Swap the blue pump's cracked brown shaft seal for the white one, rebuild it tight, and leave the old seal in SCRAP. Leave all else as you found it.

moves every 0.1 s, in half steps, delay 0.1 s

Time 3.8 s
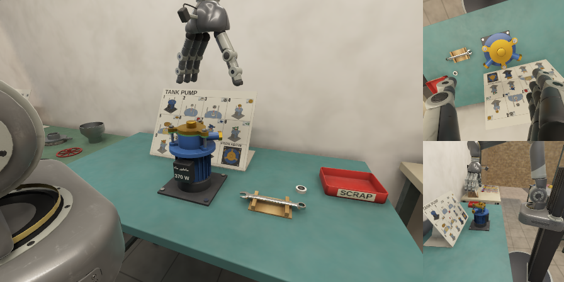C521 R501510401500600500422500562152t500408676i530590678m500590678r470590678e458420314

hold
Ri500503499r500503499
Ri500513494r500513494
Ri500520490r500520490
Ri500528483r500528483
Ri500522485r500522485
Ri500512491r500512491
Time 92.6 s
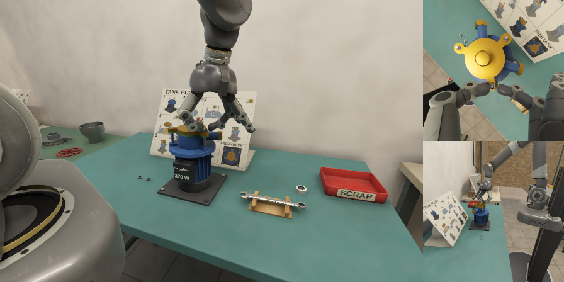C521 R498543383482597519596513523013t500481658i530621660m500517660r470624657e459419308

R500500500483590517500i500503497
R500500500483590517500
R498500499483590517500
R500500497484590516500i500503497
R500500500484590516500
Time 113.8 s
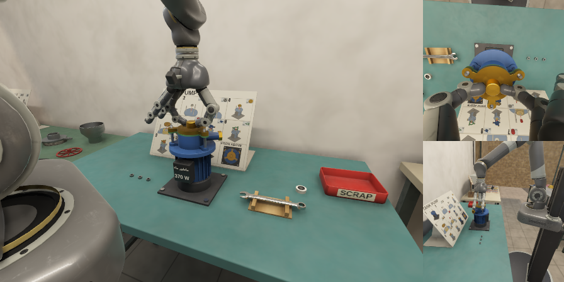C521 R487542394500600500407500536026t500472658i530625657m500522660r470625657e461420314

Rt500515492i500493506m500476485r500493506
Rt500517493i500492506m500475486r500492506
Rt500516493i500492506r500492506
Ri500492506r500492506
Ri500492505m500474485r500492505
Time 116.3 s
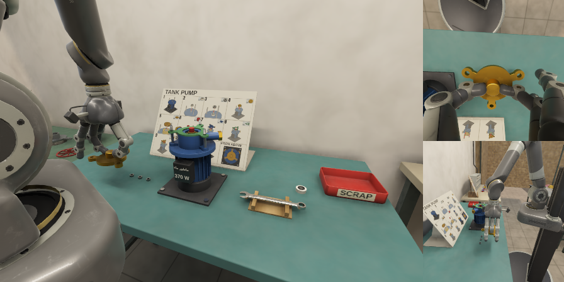C521 R422568389497600501407497537022t500475658i530594676m500521660r470595676e452425333

R463578496
R480564498
R494544498
R503526500
R503512500
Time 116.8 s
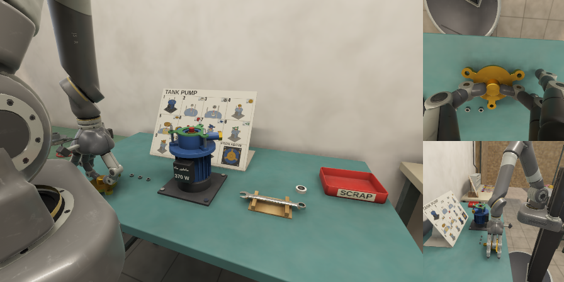C521 R415587389496600501407496537022t500475658i530594676m500521660r470595676e448433347

R500502500
hold
hold
R502498501t500508496m500486493
Rt500501500m500499500
R500498500t500498500m500501500
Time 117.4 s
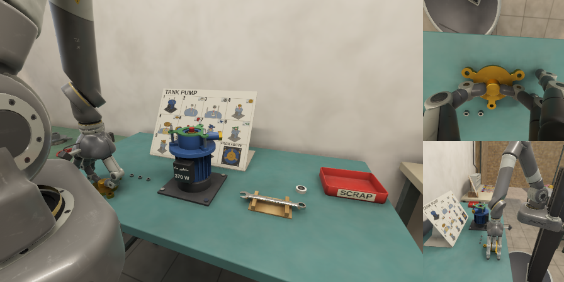C521 R415589389496600502407496537023t500475658i530594676m500521661r470595676e448434348

Rt500497500m500502499
Rt500496500m500503499
Rt500494500i500509496m500506499r500509496
Ri500516492r500516492
Rt500499500i500521488r500521488
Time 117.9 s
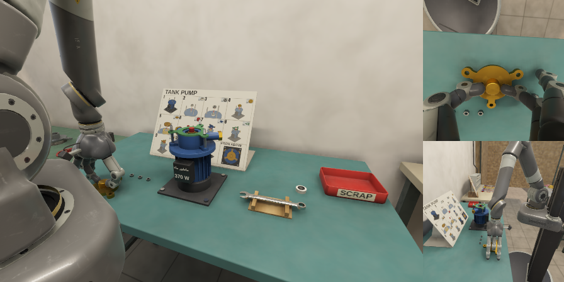C521 R415588389496600502407496537031t500470658i530596675m500525661r470596675e448434348

Ri500519488r500518488
Ri500514490r500514490
Ri500508493r500509493
Ri500504496
Ri500503497r500502498
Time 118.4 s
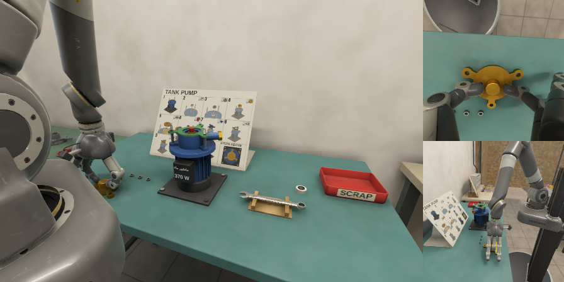C521 R415588389496600502407496537036t500469658i530622659m500529660r470623659e448434348

Ri500503497
Ri500503497
R501482498t500493502i500503497m500508504r500503497
R501450498t500490509i500503497m500516516
R512424501t500478517i500503497m500522516
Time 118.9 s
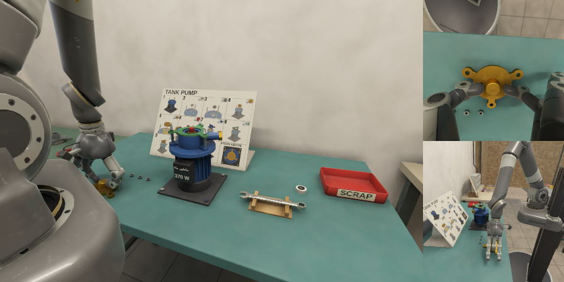C521 R415587389496600502407496537038t500468658i530619662m500530661r470622660e448433346

R528408502t500476515m500518510
R545406505498500499500i500503497m500514504
R560410505i500504497
R569416507
R576420507498502499500t500499499
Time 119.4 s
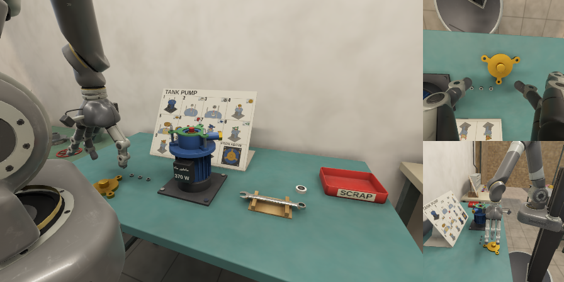C521 R425563390496600502407496536094t500440677i530617664m500557678r470622659e453422325

R580424507497502498500i500505496
R585430508i500505496
R589434509i500504496
R592436508498502496500
R595440508i500503497
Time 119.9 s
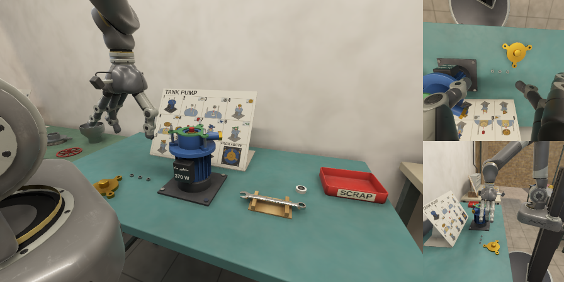C521 R450540392497600502407497537095t500440676i530622659m500558678r470622659e450418307

R596446509i500503497
R601456510497500498500
R605466510
R601490510498502496500
R586522506i500503497
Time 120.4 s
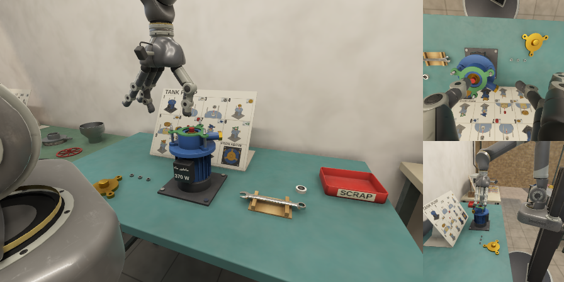C521 R474528394498600500407498537095t500440676i530621661m500558678r470622659e453418307

R558546504
R528552502
R504538501i500503497
R497516500
Ri500503497
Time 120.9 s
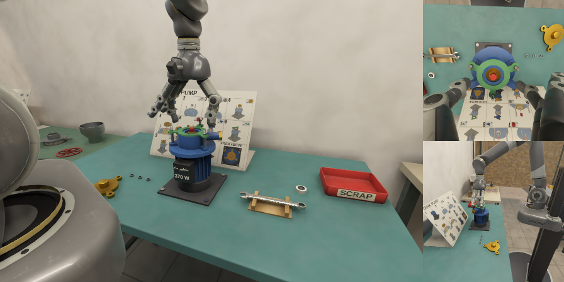C521 R488538395500600500408500538095t500440676i530619662m500558678r470622659e462420314

Ri500506495
hold
Ri500505496
Ri500503497
hold
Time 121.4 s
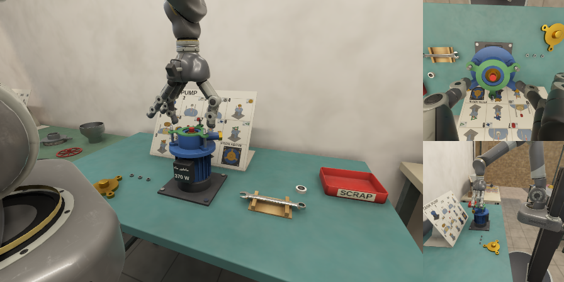C521 R488538395500600500408500538095t500440676i530623658m500558678r470622659e461420314

hold
R500508500
R500516500
R500530500
R501538498
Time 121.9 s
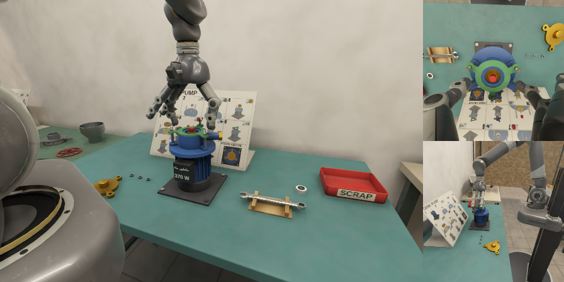C521 R488540395500600500408500538095t500440676i530624657m500558678r470622659e462420315

R501542498
R500538500
R500528500
R500518500
R500508497
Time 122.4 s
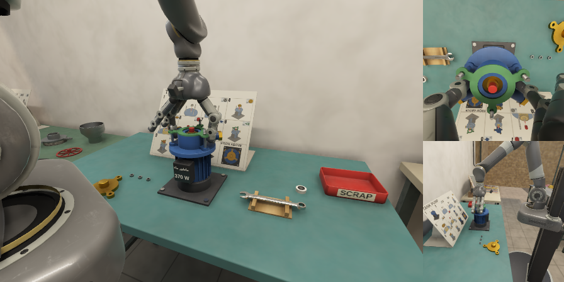C521 R488551395500600500408500538095t500440676i530625657m500558678r470622659e467423320

R500502497
R500500500
hold
Rt500504500m500496500r500502498
Rt500512500m500488500
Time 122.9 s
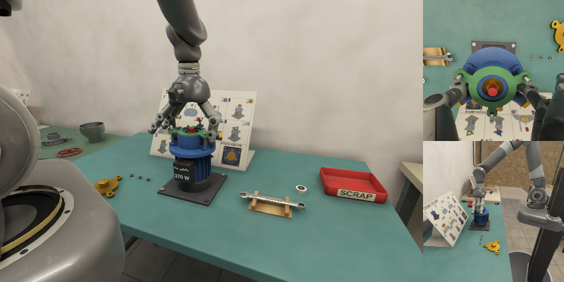C521 R488551395500600500408500538095t500440676i530625657m500558678r470622659e467423320

Rt500511500m500488499
Rt500509499m500493499r500503497
Rt500494500m500495497
Rt500508500i500497502m500485499r500502498
Rt500520498i500493506m500470495r500499501
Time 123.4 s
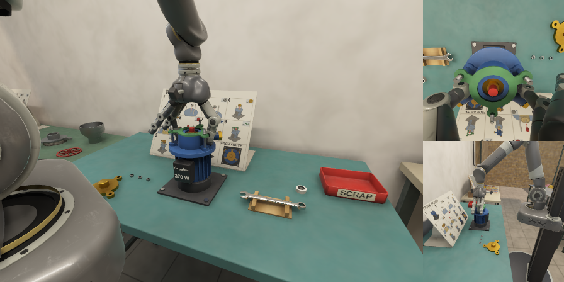C521 R488552395500600500408500538079t500445676i530624657m500548677r470621660e466423320

Rt500531495i500493506m500460491r500495504
Ri500492506m500461490r500493506
Rt500530494i500492506m500460489r500492506
Rt500527495i500492506m500462490r500493505
Rt500526495i500492505m500464491r500495503
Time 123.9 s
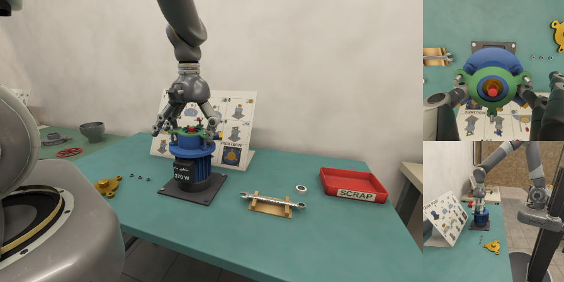C521 R488552395500600500408500539074t500448676i530614665m500546677r470613666e467423319

Rt500524496i500492505m500465492
Rt500523496i500492505m500467493r500501499
R500492500501500498500i500492505m500468493
R500486500t500522497i500492504
R500476500503500500500i500495502m500468493
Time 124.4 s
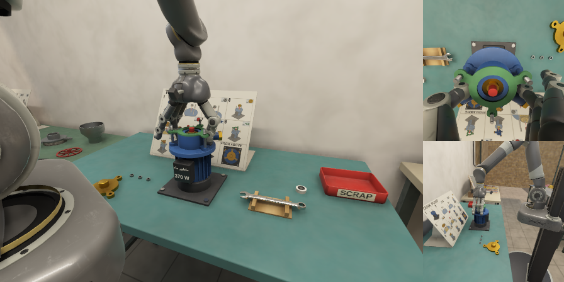C521 R488551395500600500408500539075t500448676i530603673m500546677r470603673e466423319

R500468500
R500462500i500497501
R500452500
R500450500
R500454500
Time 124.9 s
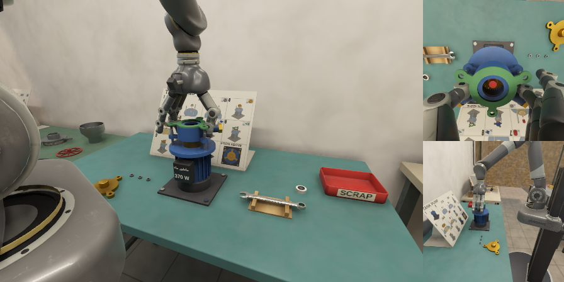C521 R488544395500600501408499538075t500448676i530596676m500546678r470603673e463421315

R500458500
R500458500
R502454497
R509452491
R530460472500498500500
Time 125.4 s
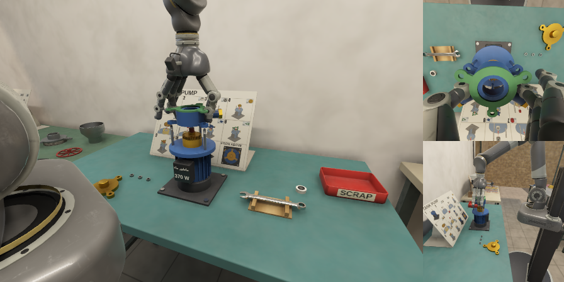C521 R488533395500600502408500538075t500448676i530595676m500546678r470603673e459419311

R553472449500496500500
R568486435500496500500
R571498433498494499500
R570508434498494499500
R570512434500494500500
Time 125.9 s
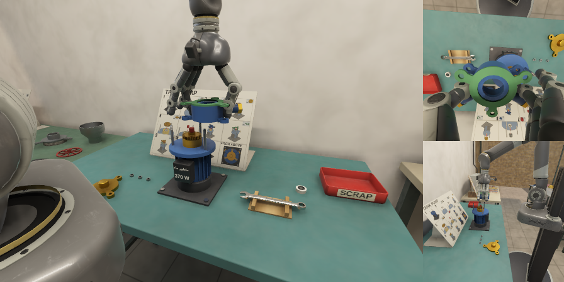C521 R502529382500600502406500535075t500449676i530595676m500547678r470603673e456418304

R570516434500492500500
R568520435498492499500
R566524437498494499500
R566526437500492497500
R565532438500492497500
